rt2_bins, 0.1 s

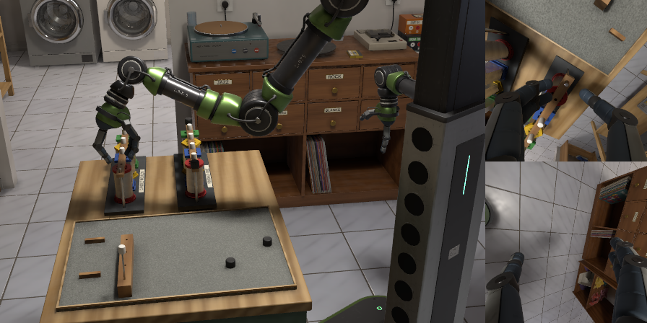R 384 -302 820, 50 -13 -86, 83 -22 51, 126, tips 0 -75 146, 12 74 147, -12 74 147. L 446 671 1000, 0 -4 -100, 10 99 -4, 40, tips 0 29 145, 12 -28 146, -12 -28 146. Base. Camera -963 1337 1717, 71 -55 -44, -62 -79 -1

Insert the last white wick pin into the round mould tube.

0 128 128 128 128 128 128 0 128 128 128 128 128 128 128 128 128 107 139 128 129 128 138 173 128 128 128 128 128 128 128 128 128 128 128 128
